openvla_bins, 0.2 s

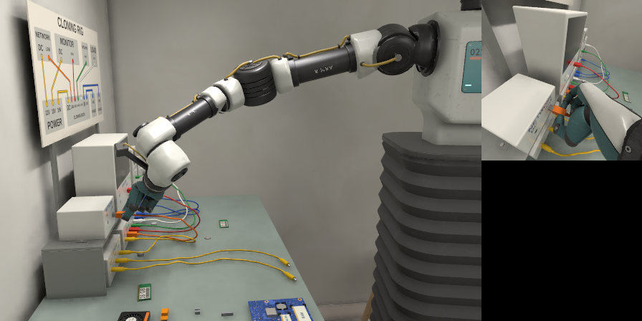R -284 140 937, -51 85 11, -19 -23 95, 4, tips 18 33 107, 19 59 108, 6 45 63, -10 43 55, -22 42 50. Base. Camera 470, 0 -98 -21

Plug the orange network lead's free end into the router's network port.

127 127 128 127 132 131 0 128 128 128 128 128 128 128 128 128 128 128 128 128 128 128 128 128 128
